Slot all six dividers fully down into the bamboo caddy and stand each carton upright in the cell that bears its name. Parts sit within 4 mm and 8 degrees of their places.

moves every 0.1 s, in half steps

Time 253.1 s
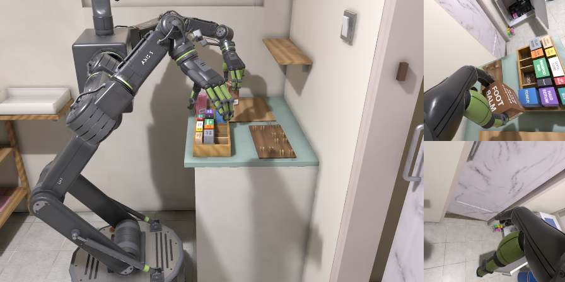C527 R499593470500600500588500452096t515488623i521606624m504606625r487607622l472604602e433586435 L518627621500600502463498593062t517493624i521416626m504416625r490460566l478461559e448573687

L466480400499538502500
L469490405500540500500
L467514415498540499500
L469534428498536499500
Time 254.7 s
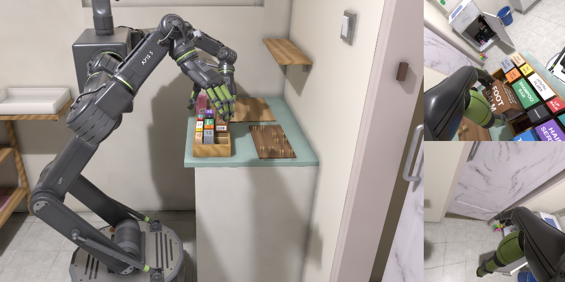C527 R499593469500600500588500452096t515488623i521606624m504606625r487607622l472604602e432585435 L509644595499600501503499600062t517493624i521416626m504416625r490460566l478461559e463582674

hold
hold
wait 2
L497502501
L497512501
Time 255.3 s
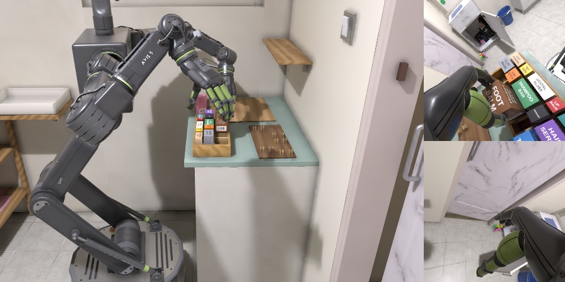C527 R499593469500600500588500452096t515488623i521606624m504606625r487607622l472604602e432585435 L508645595499600501503499600062t517493624i521416626m504416625r490460566l478461559e463582674

L497524501499500502500
L499538502e507516492
L499546502
L497538501
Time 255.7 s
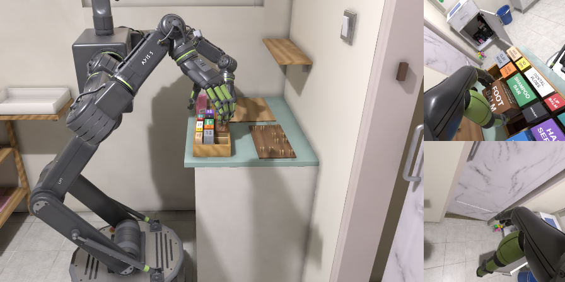C527 R499593469500600500588500452096t515488623i521606624m504606625r487607622l472604602e433585435 L509654595498600501503499600062t517493624i521416626m504416625r490460566l478461559e464586673

L497526501
L497510501
hold
L497498503
hold
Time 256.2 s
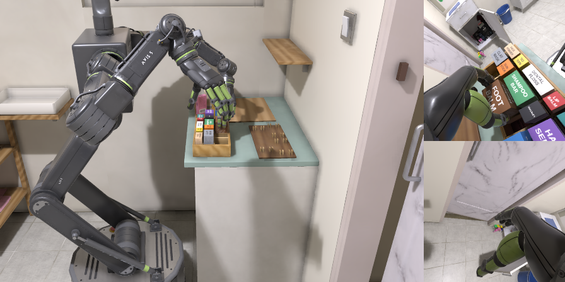C527 R499593469500600500588500452096t515488623i521606624m504606625r487607622l472604602e432585435 L508657595498600501503499600062t517493624i521416626m504416625r490460566l478461559e464588672

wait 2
L497500501t499499500i499500500m501500500
Lt500501500i500501500m500501500
Lt500502500i500498500m500498500
Lt500503500i500496500m499496500
Lt500504500i501494500m500493500
Lt499503500i502496500m502495500
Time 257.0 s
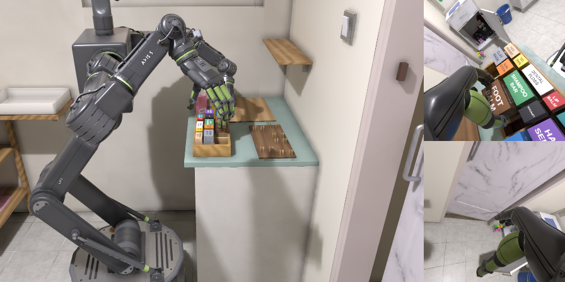C527 R499593469500600500588500452096t515488623i521606624m504606625r487607622l472604602e433585435 L508657595498600501503499600071t517497624i521411626m503411625r490460566l478461559e464588672

Lt499501500
Lt499500500
Li501499500m501500500
hold
L499486504
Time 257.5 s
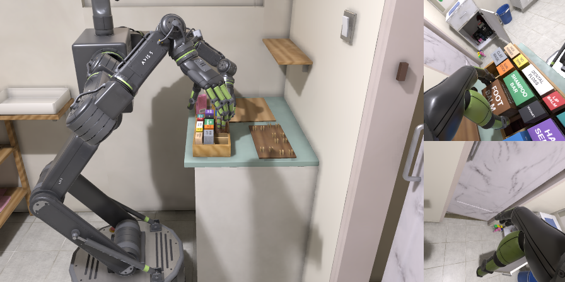C527 R499593469500600500588500452096t515488623i521606624m504606625r487607622l472604602e433585435 L508657595498600501503499600074t516498624i523409626m506409625r490460566l478461559e464588672

L498464506
L494446525501496498500
L491440558501492498500e465466541
L490454587501490498500e447472552
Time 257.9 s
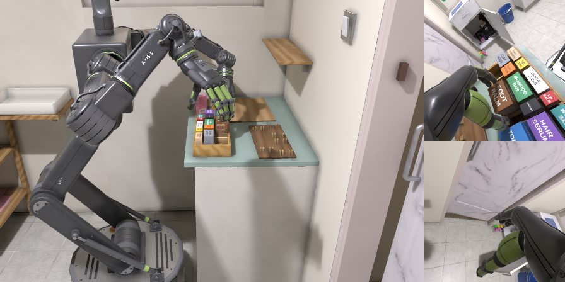C527 R499593469500600500588500452096t515488623i521606624m504606625r487607622l472604602e432585435 L508647601499600502500498600074t516498624i524409626m506409625r490460566l478461559e460583677

L490476604500488500500t499500500e440490554
L490494611500486500500e434500552
L492500611500486500500e439502543
L490504611503488499500e439502538
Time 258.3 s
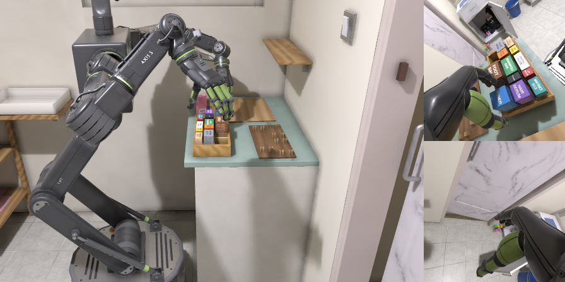C527 R499593470500600500588500452096t515488623i521606624m504606625r487607622l472604602e433586435 L507645624500600501490499600074t515498624i524409626m506409625r490460566l478461559e446582689

L490506611503488499500e440504535
L490508611501486498500e444506528
L490510611501486498500e450506523
L488516597502490501500e463508515
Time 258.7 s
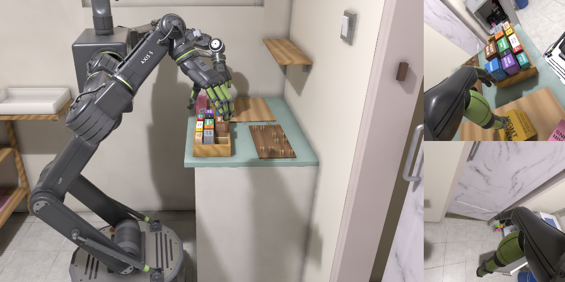C527 R499593470500600500588500452096t515488623i521606624m504606625r487607622l472604602e432586435 L505647648501600502480498598074t515498624i524409626m506409625r490460566l478461559e434583695

L491518571502492501500e476510509
L496514543e485502506
L498506518e496502501
Le500502500
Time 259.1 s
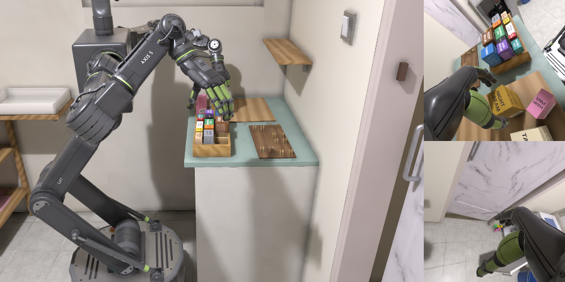C527 R499593470500600500588500452096t515488623i521606624m504606625r487607622l472604602e433586435 L504650659500600503477497597074t515498624i524409626m506409625r490460566l478461559e430584696

hold
hold
hold
L500508500498500499500t500496500i500504500m500503500
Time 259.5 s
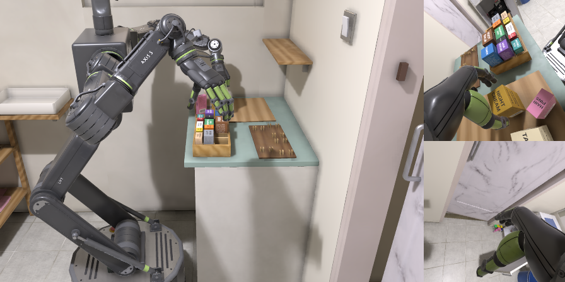C527 R499593470500600500588500452096t515488623i521606624m504606625r487607622l472604602e432585435 L504650659500600503477497597074t515498624i524409626m506409625r490460566l478461559e430584696

L502520501497500501500t500489500m500505499r500500499l500500499
L502526501t500497500m500503500r500500501l501500500
L502522501t501486500i500506500m500507500r500500499l501500499
L500512500t500503500i500500499m500499501r500500501l500500501
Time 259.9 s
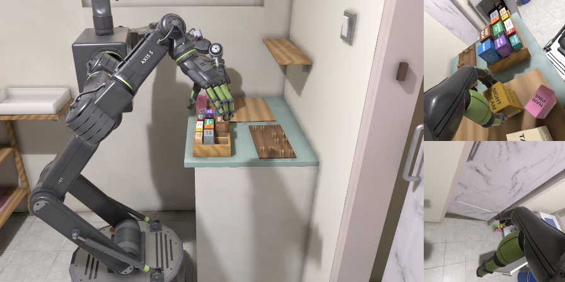C527 R499593470500600500588500452096t515488623i521606624m504606625r487607622l472604602e432585435 L505655659500600502477498597057t515487625i524415626m506415625r490460565l479461559e432586696

Li500499500m500498500
Lt500508500i500497500
Lt500503500
L497500501t501492500i497507500m498507500
Li497509500m498509500
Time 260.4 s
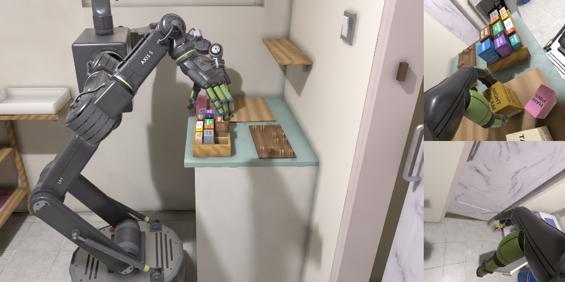C527 R499593470500600500588500452096t515488623i521606624m504606625r487607622l472604602e432585435 L505655659500600502477498597063t515492625i523414625m505414625r490460566l478461560e432587696

L497498501i498507500
hold
Lt501497500i500503500m500503500
Li500505500m500504500
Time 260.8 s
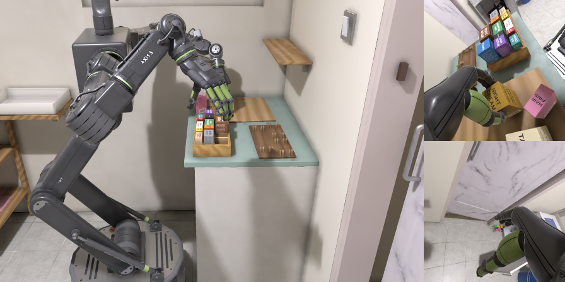C527 R499593470500600500588500452096t515488623i521606624m504606625r487607622l472604602e432585435 L505656659500600502477498597052t516487625i521420626m504420625r490460566l478461560e432587696

Li501506499m500505499
Li501506499m500505499
hold
Li500503499m500503499
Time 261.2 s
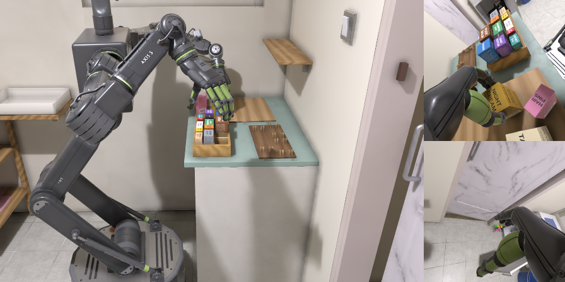C527 R499593470500600500588500452096t515488623i521606624m504606625r487607622l472604602e432585435 L505655659500600502477498597051t517489625i522423625m504423625r490460566l478461560e432587696

hold
hold
L496476494
L495452484
L496424469500502500500
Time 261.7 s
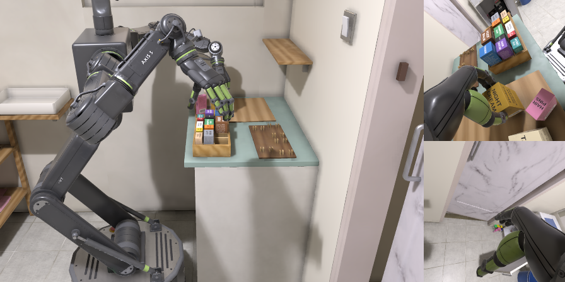C527 R499593470500600500588500452096t515488623i521606624m504606625r487607622l472604602e432585435 L504651657500600502477498597051t517489625i522423624m504423625r490460566l478461560e431585696

Re502500501 L494408454500504500500e500466500
L494408437500504500500e505462497
L495422420500506500500e522470491
L500440407500506500500e532476486
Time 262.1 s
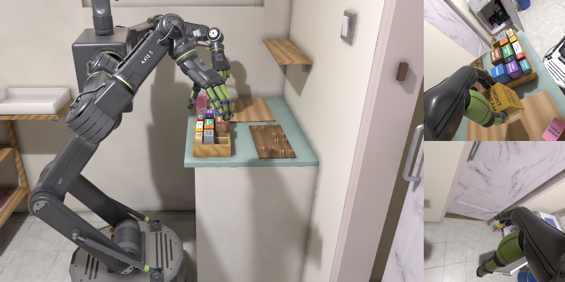C527 R499593470500600500588500452096t515488623i521606624m504606625r487607622l472604602e432585435 L504633645500600502480498598051t517489625i522423624m504423625r490460566l478461560e433578695

L502456399498506499500e543476479
L505472392498508499500
L505484390500508500500
L505488390500508500500
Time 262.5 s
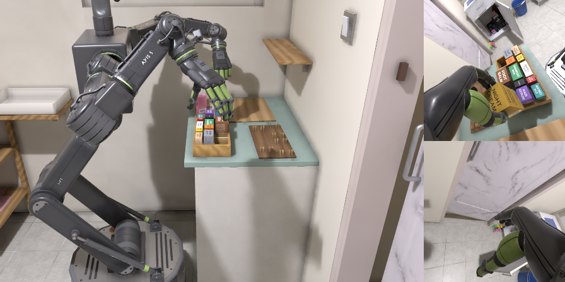C527 R499593470500600500588500452096t515488623i521606624m504606625r487607622l472604602e433586435 L505627624500600502485498599051t517489625i522423624m504423625r490460566l478461560e444574689

L505490390498506499500e563486456
L507490391498506499500e563482450
L507490391498508499500e567480438
L505494392498508499500
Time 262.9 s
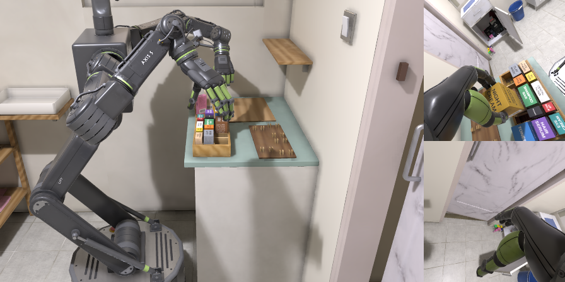C527 R499593469500600500588500452096t515488623i521606624m504606625r487607622l472604602e433585435 L506625597500600502491498600051t517489625i522423624m504423625r490460566l478461560e458571678

L505500392501508498500
L505516396501510498500
L505530405498512499500e552512427
L504538432498512499500
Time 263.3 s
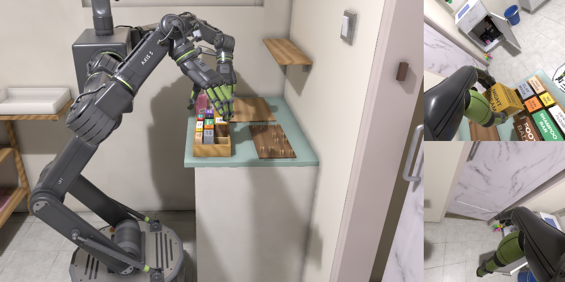C527 R499593469500600500588500452096t515488623i521606624m504606625r487607622l472604602e433586435 L508629574500600502499498600051t517489625i522423624m504423625r490460566l478461560e471571662

L503538461499510497500
L501522485
hold
L497496501
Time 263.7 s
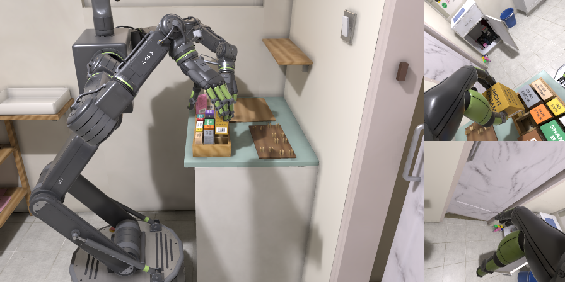C527 R499593469500600500588500452096t515488623i521606624m504606625r487607622l472604602e433585435 L508634569501600502503498600051t517489625i522423624m504423625r490460566l478461560e474574657

hold
hold
hold
L497516501502500501500
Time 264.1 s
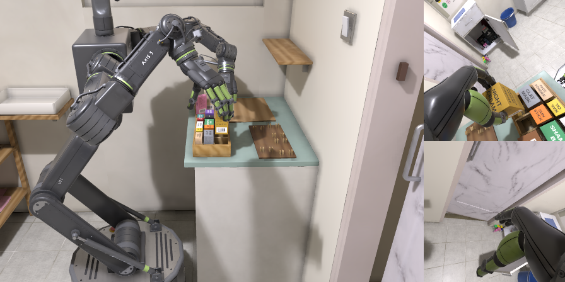C527 R499593469500600500588500452096t515488623i521606624m504606625r487607622l472604602e433586435 L508634569501600502503498600051t517489625i522423624m504423625r490460566l478461560e474574657

L498534499504500501500
L499542497504500501500
L499538497504498499500
L498522499
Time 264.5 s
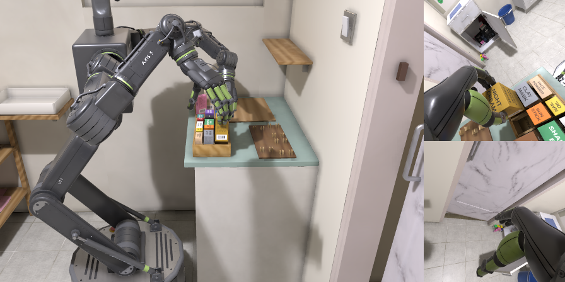C527 R499593469500600500588500452096t515488623i521606624m504606625r487607622l472604602e433586435 L508643568501600505502495600051t517489625i522423624m504423625r490460566l478461560e475578655

hold
hold
hold
hold
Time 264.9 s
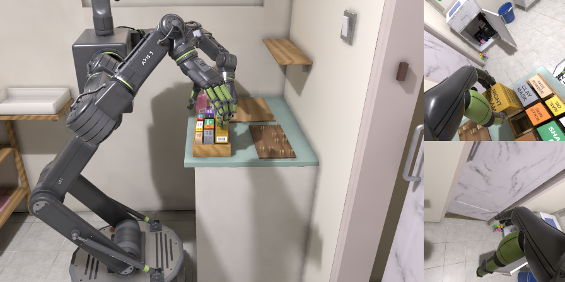C527 R499593469500600500588500452096t515488623i521606624m504606625r487607622l472604602e433586435 L508644568501600505502495600051t517489625i522423624m504423625r490460566l478461560e475579655

L497498501
L497500501
L497510501e501498496
L497524501
L497538503
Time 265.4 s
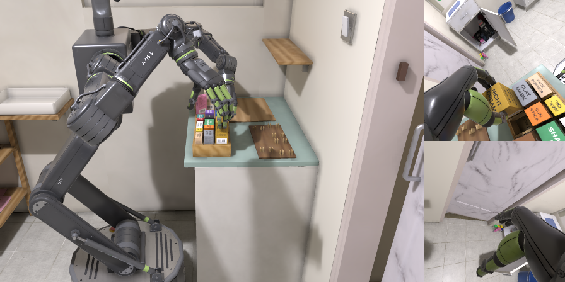C527 R499593469500600500588500452096t515488623i521606624m504606625r487607622l472604602e433586435 L508647568501600505502495600051t517489625i522423624m504423625r490460566l478461560e475579654

L497546503
L499540502
L499526502
L497510501
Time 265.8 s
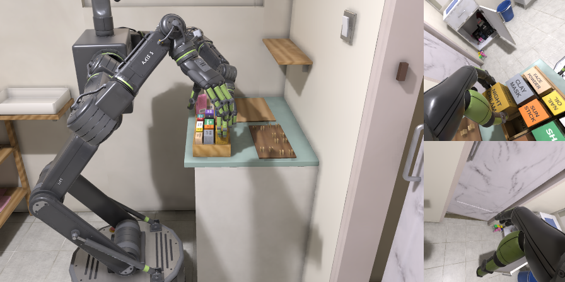C527 R499593469500600500588500452096t515488623i521606624m504606625r487607622l472604602e433586435 L508655568501600505502495600051t517489625i522423624m504423625r490460566l478461560e476585653

hold
L497498501
hold
Lt500496500i500499501m500498501
Lt500499500m500499500
Lt500501500i500499500
Lt500504500i500498499m500498499
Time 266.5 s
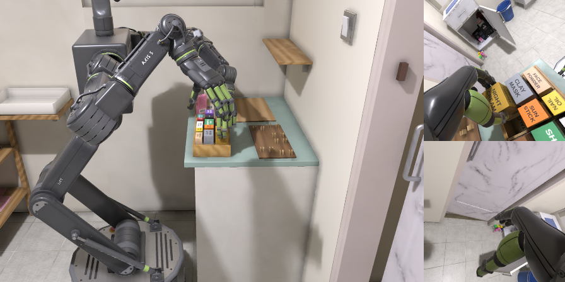C527 R499593469500600500588500452096t515488623i521606624m504606625r487607622l472604602e433586435 L508656568501600505502495600053t517490625i522421625m504421625r490460566l478461560e476585653

Li500497499m500497500
hold
Lt499499500i501497501m501496501
Li501497501
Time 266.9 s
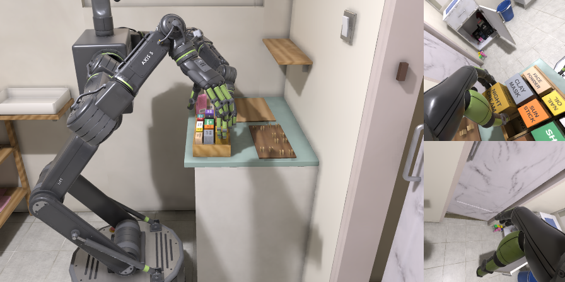C527 R499593469500600500588500452096t515488623i521606624m504606625r487607622l472604602e433586435 L508656568501600505502495600060t517493625i522418625m504418625r490460566l478461560e476585653

L497496503i501498501m502497500
L496478505500494500500t499499500i501499500
L496458513500488500500
L492448535500478500500e482450534
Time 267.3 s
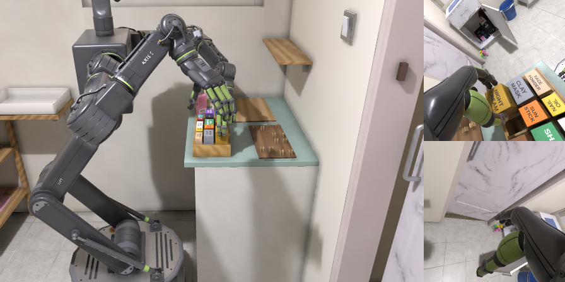C527 R499593469500600500588500452096t515488623i521606624m504606625r487607622l472604602e433586435 L508652569501600505498495600061t515491625i523416625m506415625r490460566l478461560e475582655

L488452559500468500500e466442556
L487470578498462499500e454452569
L485488588498462499500
L485494594500462500500
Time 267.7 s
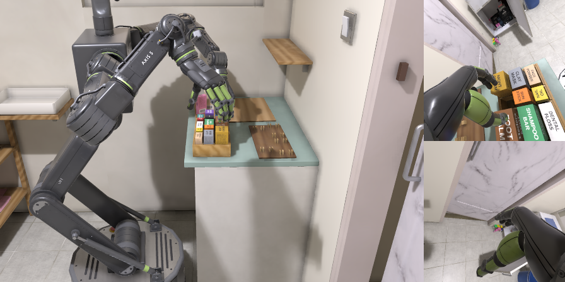C527 R499593469500600500588500452096t515488623i521606624m504606625r487607622l472604602e433586435 L506645582500600504475496597061t515491625i523416625m506415625r490460566l478461560e466572669

L485500594500464500500
L485502594500464500500e435486562
L485500594500464500500e433486556
L487500597498462499500e427490554
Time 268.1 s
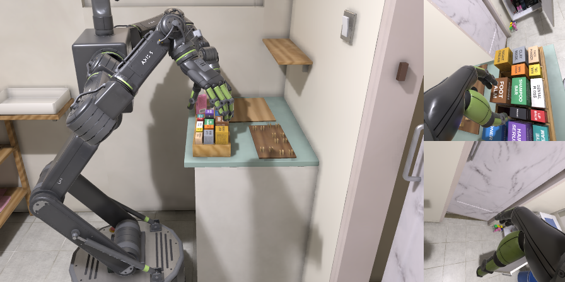C527 R499593469500600500588500452096t515488623i521606624m504606625r487607622l472604602e433586435 L503645605499600503447497585061t515491625i523416625m506415625r490460566l478461560e452569683

L487500597500462500500e426504551
L485500596500462500500e423510546
L485502596500462500500
L485502594500464500500e420530538
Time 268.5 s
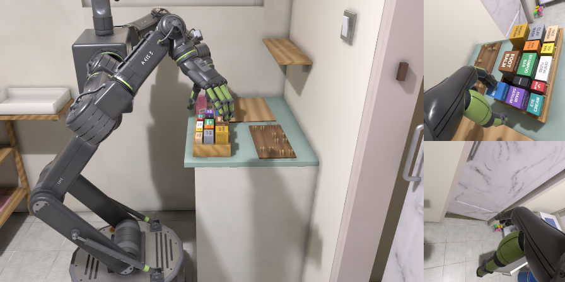C527 R499593470500600500588500452096t515488623i521606624m504606625r487607622l472604602e433586435 L501645623499600502427498569061t515491625i523416625m506415625r490460566l478461560e435571694

L487500597501464498500
L486500599501462498500
L487500597500462500500
L487500595500464500500
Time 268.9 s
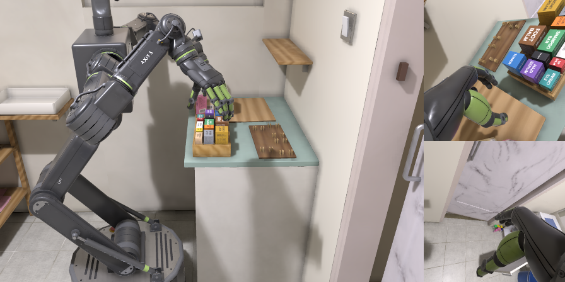C527 R499593470500600500588500452096t515488623i521606624m504606625r487607622l472604602e433586435 L498646647499600501410499543061t515491625i523416625m506415625r490460566l478461560e417577700

L488500593501464498500
L486502592501462498500
L487502589501462498500
L488504580500462500500
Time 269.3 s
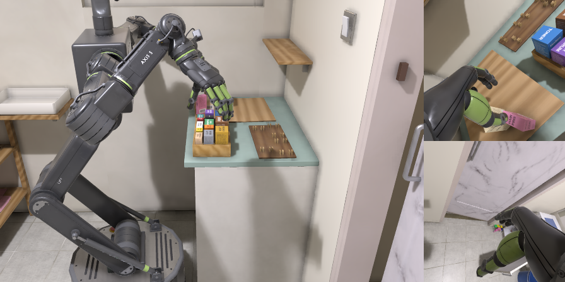C527 R499593470500600500588500452096t515488623i521606624m504606625r487607622l472604602e433586435 L496646664500600501402500520061t515491625i523416625m506415625r490460566l478461560e404581701

L489506570502464501500
L494506549502472501500
L497506527501480498500
L499502510501490498500
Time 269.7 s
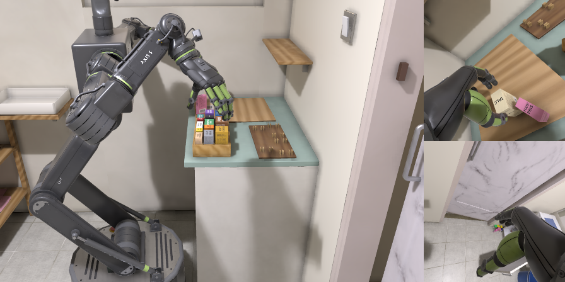C527 R498593470500600500588500452096t515488623i521606624m504606625r487607622l472604602e433586435 L495648678500600501400501494061t515491625i523416625m506415625r490460566l478461560e399582701

hold
hold
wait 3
L501500498
hold
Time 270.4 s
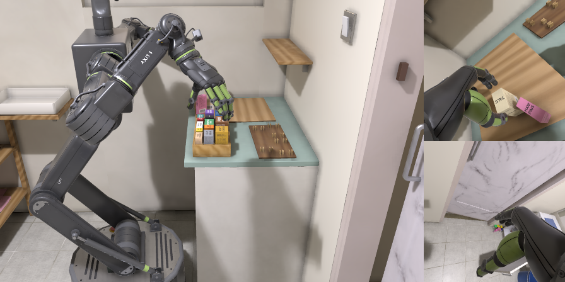C527 R498593470500600500588500452096t515488623i521606624m504606625r487607622l472604602e433586435 L494648678501600501400501493061t515491625i523416625m506415625r490460566l478461560e399582701

hold
hold
L500508500499500502500
L498520499
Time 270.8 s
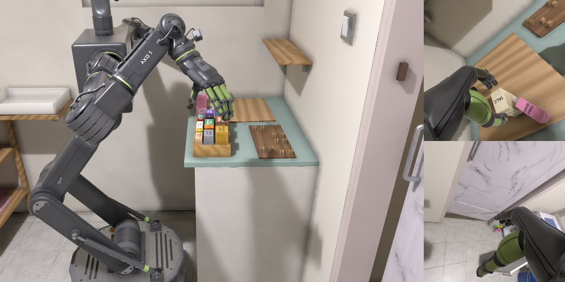C527 R498593470500600500588500452096t515488623i521606624m504606625r487607622l472604602e433586435 L495649677500600501400500493061t515491625i523416625m506415625r490460566l478461560e400582701

L497524501
L497522501
L499512502
hold
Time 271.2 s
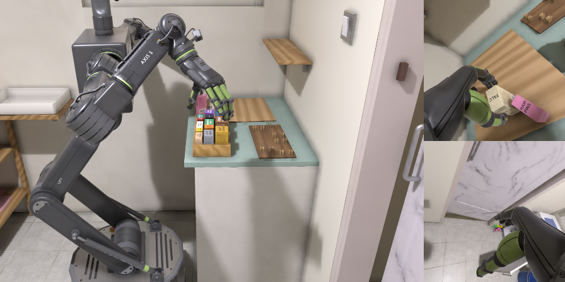C527 R499593470500600500588500452096t515488623i521606624m504606625r487607622l472604602e433586435 L494653678500600501400500493061t515491625i523416625m506415625r490460566l478461560e401583701

hold
L498498499
Lt501494499i498507500m498507500
Lt501491499i498509500m498510500
Lt501492500i498508500
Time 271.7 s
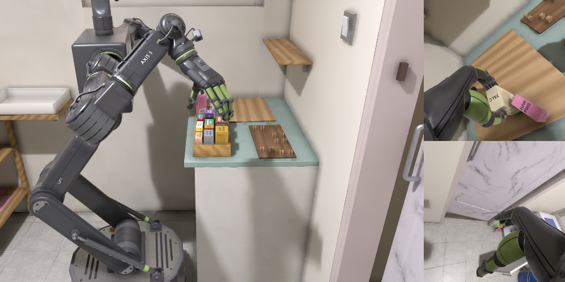C527 R498593470500600500588500452096t515488623i521606624m504606625r487607622l472604602e433586435 L494653678500600501400500493047t516485624i522422625m504422625r490460566l478461560e401583701

hold
Lt500495500i499503500m500503500
L500500500t501492500i499505500m499504500
Lt501489499i500506500m499506500
Lt501488499i500507500m500506499
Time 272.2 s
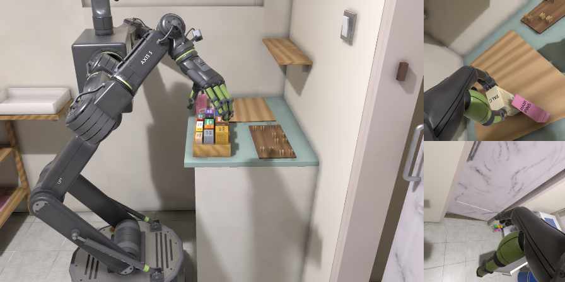C527 R498593470500600500588500452096t515488623i521606624m504606625r487607622l472604602e433586435 L494653678500600501400500493045t516484625i520424626m503424626r490460566l478461560e401583701

Lt501486498i501508499m501507498
Lt501485498i501509499
hold
hold
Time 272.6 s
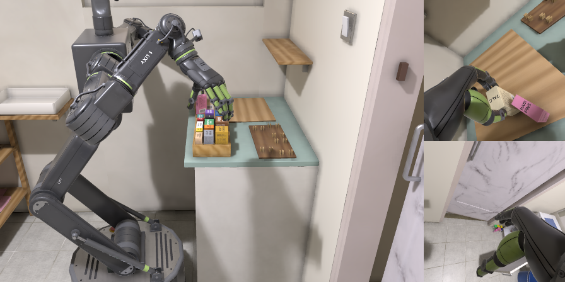C527 R498593470500600500588500452096t515488623i521606624m504606625r487607622l472604602e433586435 L494653678500600501400500493044t517484625i522425626m504425626r490460566l478461560e401583701

L503480499
L510458495
L522432480
L527416465500502500500
